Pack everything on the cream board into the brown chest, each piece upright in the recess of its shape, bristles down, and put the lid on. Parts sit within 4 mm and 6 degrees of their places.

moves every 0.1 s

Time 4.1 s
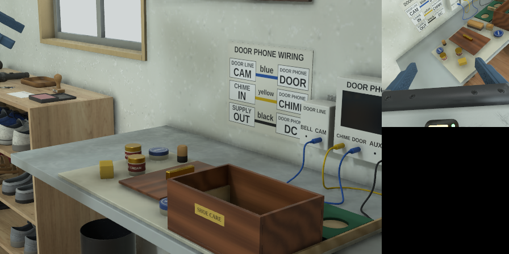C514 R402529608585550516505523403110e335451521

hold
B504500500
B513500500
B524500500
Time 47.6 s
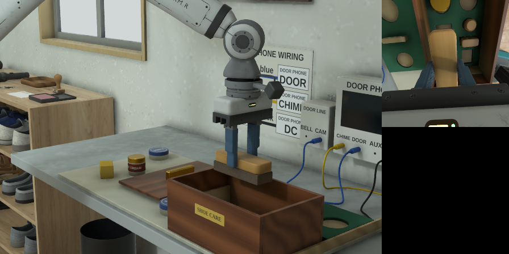C514 R526583521500600500421500439041e443484538

R500526501
R500530500
R500532500
R500532500
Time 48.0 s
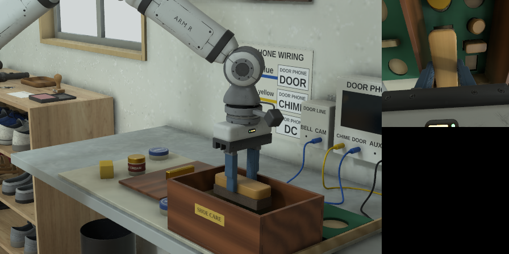C514 R526596521500600500421500439041e447489538

R500528500
R499523500
R499516500
R499511500
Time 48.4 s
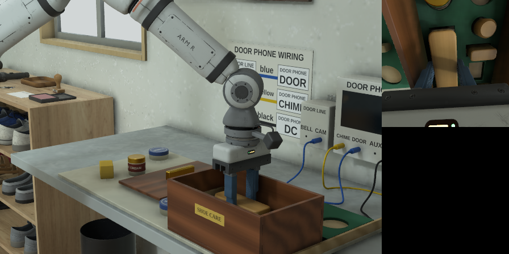C514 R526605521500600500421500439041e451493537

R500508500
R500508500
hold
hold
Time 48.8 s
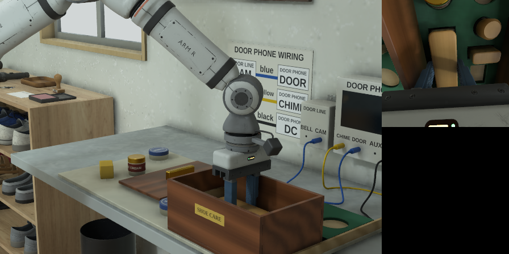C514 R526607521500600500421500439041e452495537

hold
R500500500499500500510
R500500500499500500504
hold
hold
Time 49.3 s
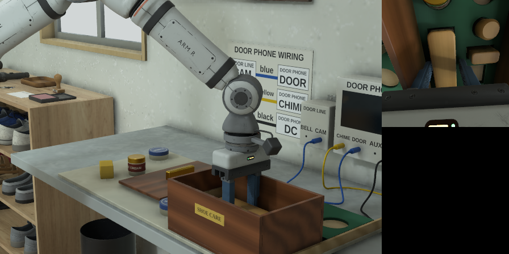C514 R526607521501600499421500439048e452495537

hold
hold
hold
hold
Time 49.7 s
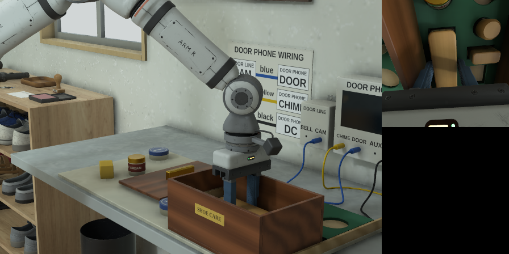C514 R526607521500600499421500439045e452495537

hold
R499486500
R499470500
R500455500
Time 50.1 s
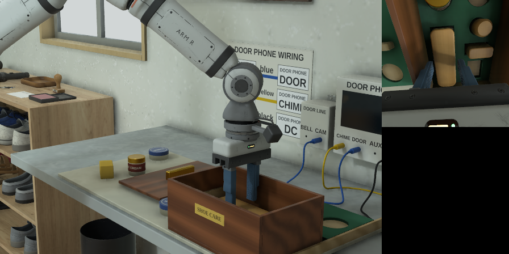C514 R526599521501600499421500439045e450492538

R499449501
R494451507
R485458516
R475473527501502500500
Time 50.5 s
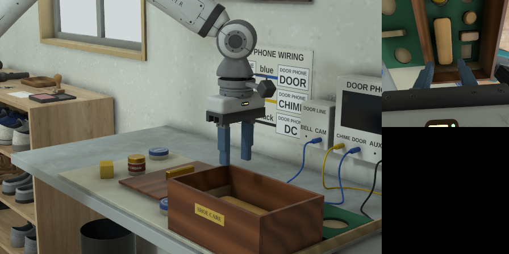C514 R522580526501600499421500439045e441481540

R467488536501504500505
R463499540500505501500
R462503541500507501500
R463506541500508500500
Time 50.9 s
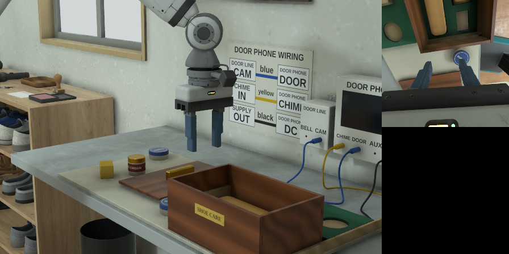C514 R507580543501600499416500446050e431470548

R463508540500508500500
R463509540500508500500
R463510540501509501500
R463510540501509501500
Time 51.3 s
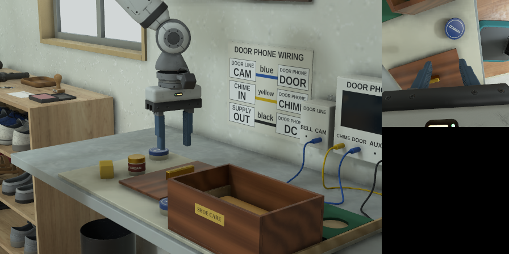C514 R492584560501600499410500457050e423464556

R463511539500508500500
R463512539500508500500
R463512540501508500500
R464512540501509501500
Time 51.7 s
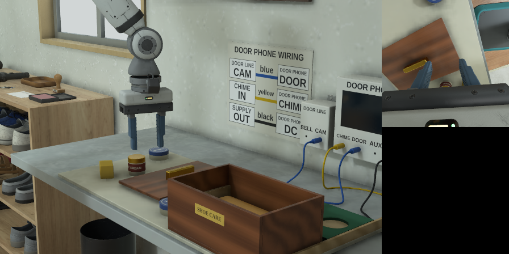C514 R477589577501600500405501468050e416461563

R464512539500509501500
R464513539500508500500
R464514539501507500500
R464515539501506500500
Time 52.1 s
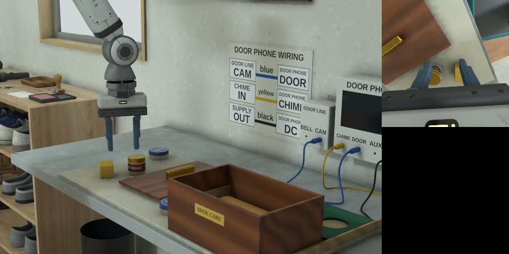C514 R462595594501600500402501480050e412460571

R466517537500504500500
R473517529500502500500
R482516520
R491510510
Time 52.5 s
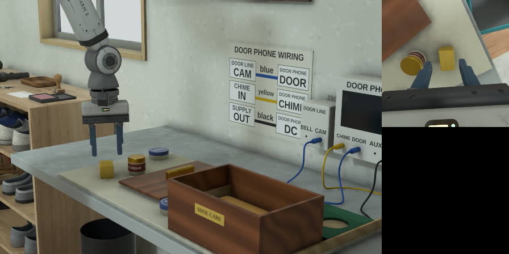C514 R452601605502600499402501482050e411462580

R497503503501500501500
hold
hold
hold
hold
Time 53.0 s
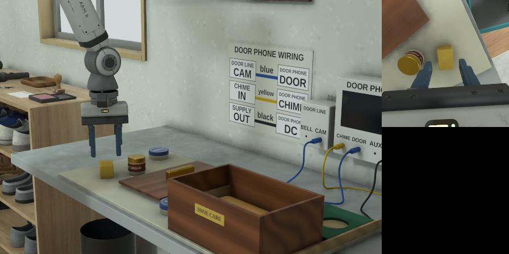C514 R451602606501600500402501482050e412463581

R500506500
R500513501
R500517501
R500517500500500500491
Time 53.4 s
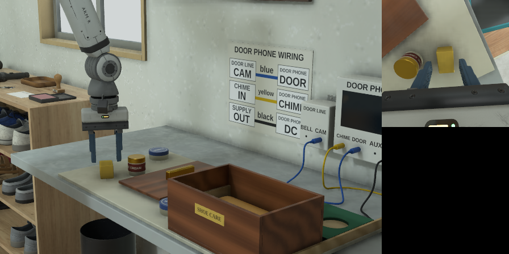C514 R452607606501600500402501482050e415465583

R500514499
R500511500
R500506500
R500502500
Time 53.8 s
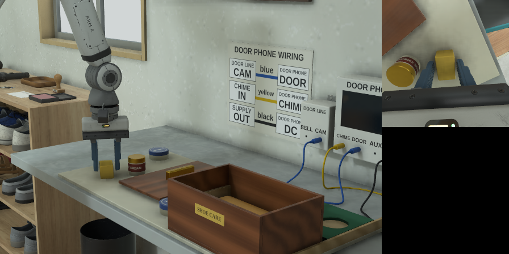C514 R452611606500600500402500482041e418468585

R500500500
R500500500500500500460
hold
hold
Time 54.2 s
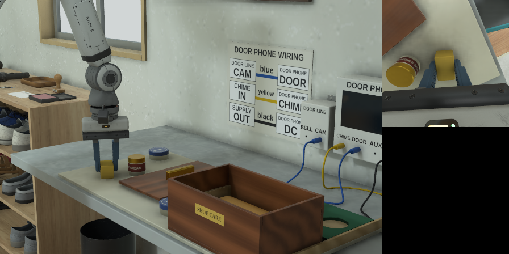C514 R452612606500600500402500482031e419468585

hold
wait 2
R501487497
R504474493
R511465483500499500500
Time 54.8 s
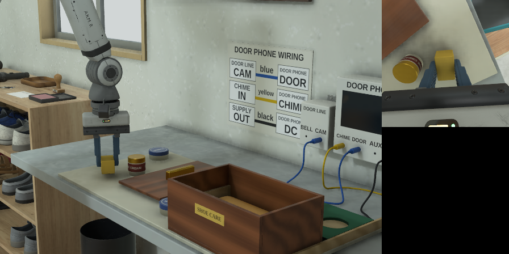C514 R452606604501600500402501483031e415465582

R518465473500497500500
R523470465500495500500
R525476461500493500500
R527481459499492500500
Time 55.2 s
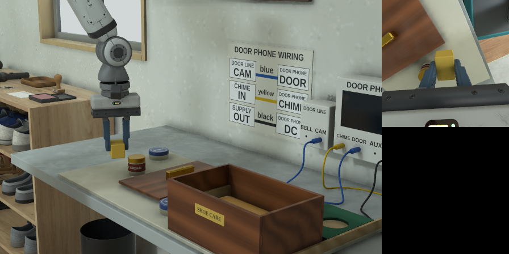C514 R461594591501600501403501476031e410459570

R528484458499491500500
R529487457499491500500
R529488456499491500500
R529490455499491500500
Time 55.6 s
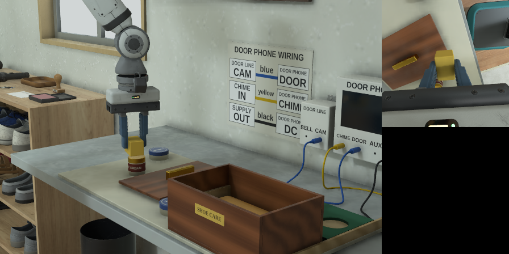C514 R473587573500600500407500464031e412459561

R529492456500492500500
R529493456500492500500
R529493456499491499500
R529493455499491499500
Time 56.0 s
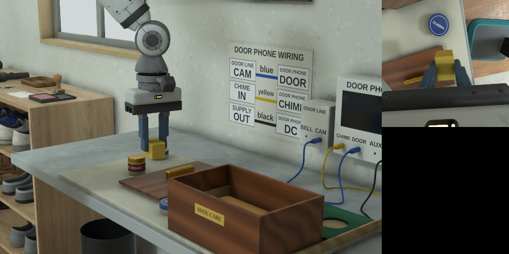C514 R485584554500600500412500452031e417461553

R529493455499492500500
R529494455500492500500
R530495456500492499500
R529497456499494499500
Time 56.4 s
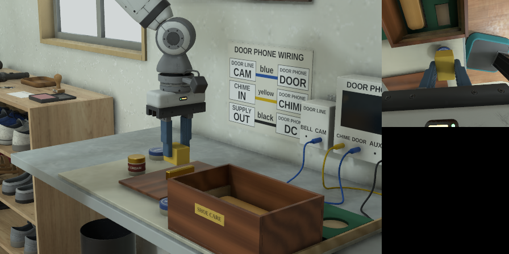C514 R497581535500600500418500442031e424466545

R528499458499496500500
R523503466500497500500
R516506476
R507505488
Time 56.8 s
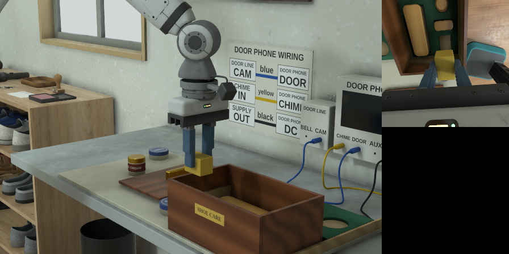C514 R506582520500600500421500439031e431472538

hold
R500499500
R500499500
R500501500
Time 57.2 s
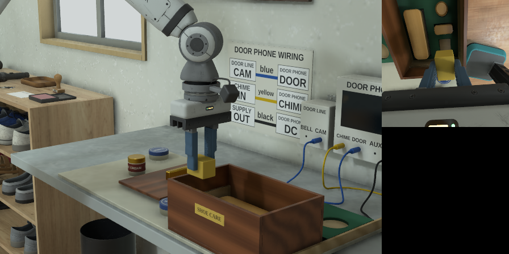C514 R507583519500600500421500439031e432472538

R500508500
R500516501
R500525500
R501531500499501500500
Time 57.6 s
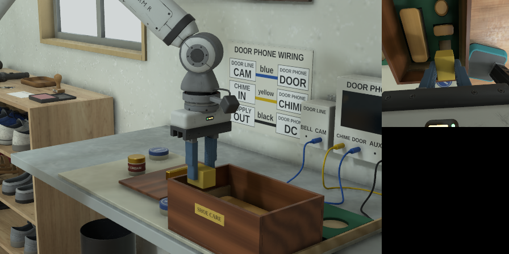C514 R507589519500600500421500439031e434475537

R501533500
R500532501
R499528500
R499523500
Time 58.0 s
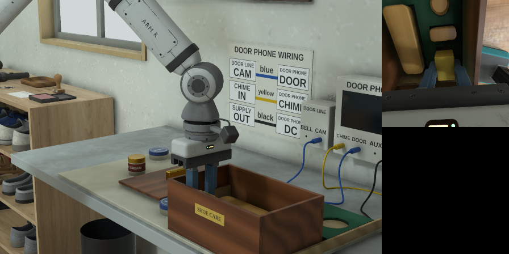C514 R507603519500600499421499439031e440481536

R500516500
R500512500
R500508500
R500507500
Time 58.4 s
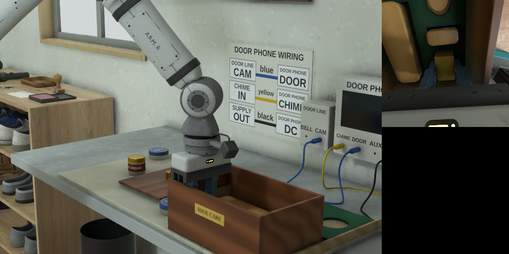C514 R507608519500600499421500439031e443484535

R500504500
hold
hold
R499500500500500500510
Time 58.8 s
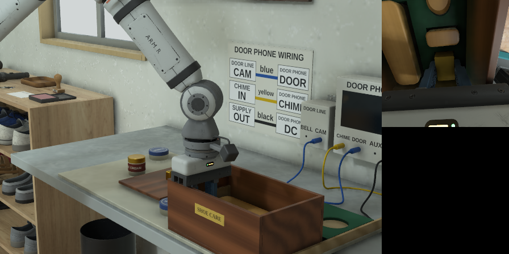C514 R507610519500600499421500439031e444484535

R499500500500500500508
R500500500
hold
hold
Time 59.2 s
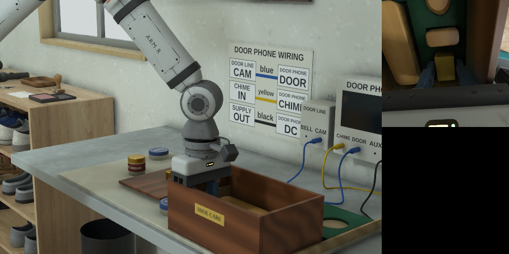C514 R507610519500600499421500439039e444485535

hold
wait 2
R500485500
R500469500
R499454500
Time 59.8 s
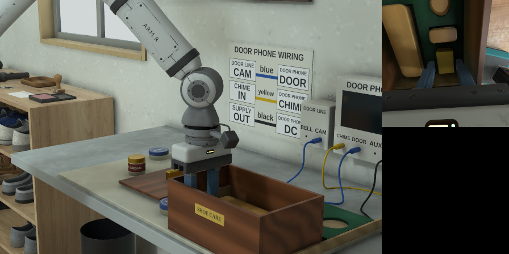C514 R507601519500600499421500439039e441481536

R499448501
R499445503
R496448509
R490460524500502500500
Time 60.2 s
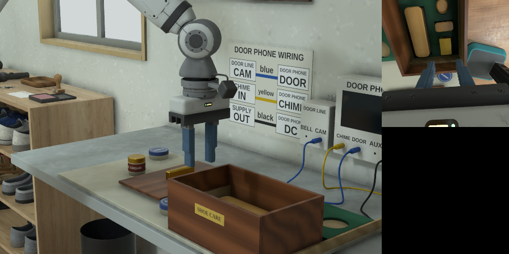C514 R506579522501600499420500440039e430471539

R483474539500505500523
R480489548500509500500
R478498551501511500500
R478506551501512501500
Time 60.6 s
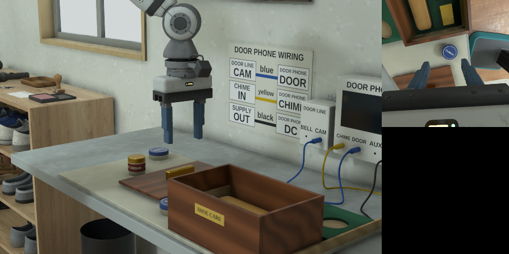C514 R498575542501600499413500450062e422464548

R478509551501513501500
R478511551500513500500
R478512550500513500500
R478514549501512500500
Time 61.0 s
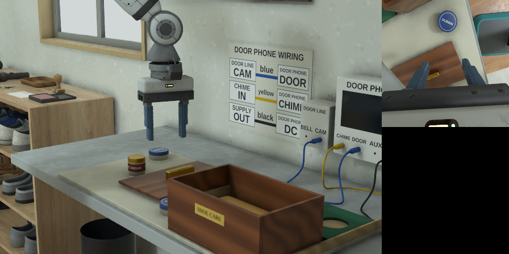C514 R489580564501600499405500468062e418462557

R479515549501512500500
R479515549501513500500
R479516550501513500500
R479517549500512500500
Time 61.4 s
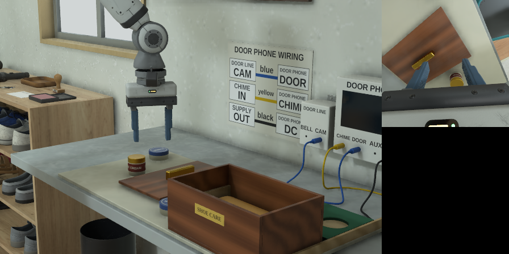C514 R480587585501600500401501486062e417462566

R479518549500512501500
R479519548501510501500
R481520545501508500500
R485520536
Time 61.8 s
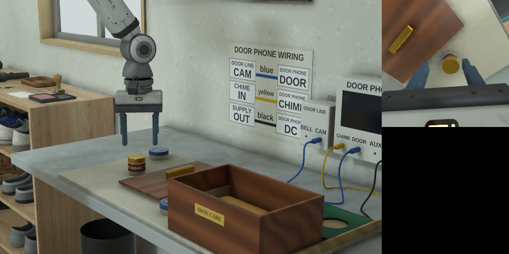C514 R472595604501600499400501499062e418465577

R490517525501502500500
R495510512
hold
R499500500
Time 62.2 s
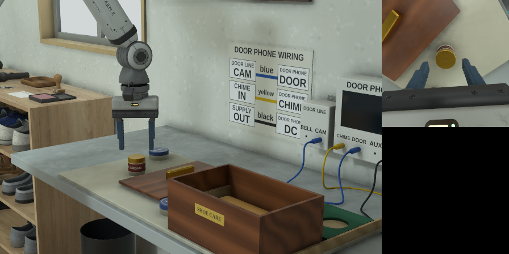C514 R470599609501600500400501500062e419467581

hold
R500501500
R500506500
R500513499
R501518500
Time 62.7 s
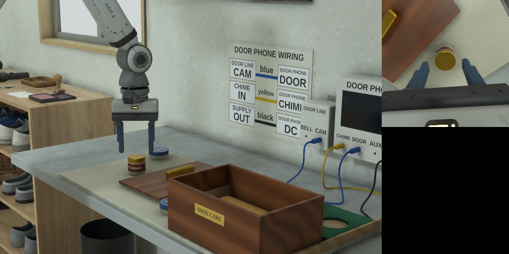C514 R470602609501600500400501500062e421468582

R501519500499500500491
R500516500
R499512500
hold
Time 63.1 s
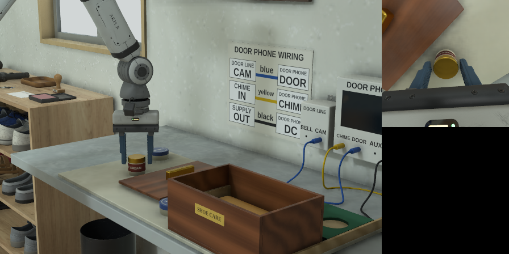C514 R470609609500600499400500500053e425472585

R500502500
hold
R500500500500500500460
R500499500500500500460
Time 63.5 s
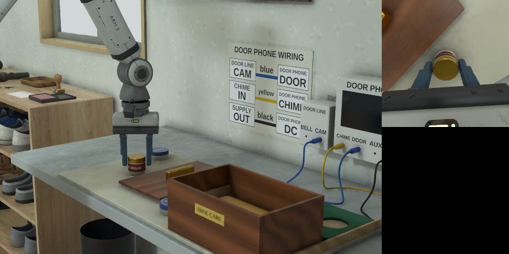C514 R470609609500600499400500500044e425473585

R500499500500500500460
R500500500500500500490
R500500500500500500490
R500499500500500500490
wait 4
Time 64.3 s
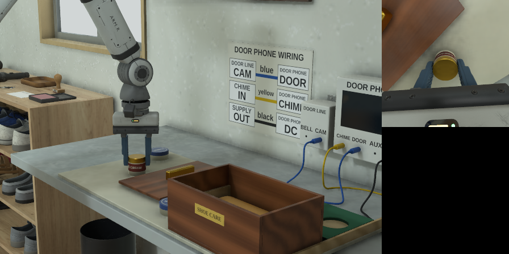C514 R470609609500600499400500500043e425473585

R502486495
R505472489
R511464477
R517465466
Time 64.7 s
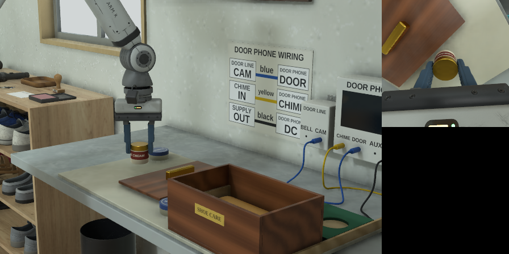C514 R473598602501600500400501500043e421468579

R522470458
R524476454500500500500
R524480453
R525483452
